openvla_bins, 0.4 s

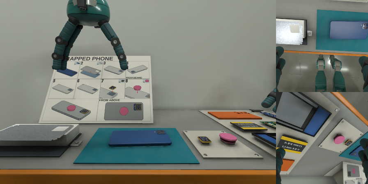R 342 36 309, -42 84 33, -76 -13 -64, 126, tips 0 -75 146, 12 74 147, -12 74 147. L -107 -66 292, 0 99 14, 100 0 0, 126, tips 0 75 145, 12 -74 147, -12 -74 147. Base. Head 0 8. Camera 183, 0 -99 -14

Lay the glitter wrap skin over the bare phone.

92 130 138 130 60 89 255 128 128 128 128 128 128 128 128 128 128 128 128 128 128 128 255 128 128 128 128 128 128 128 128 128 128 128 128 128 128
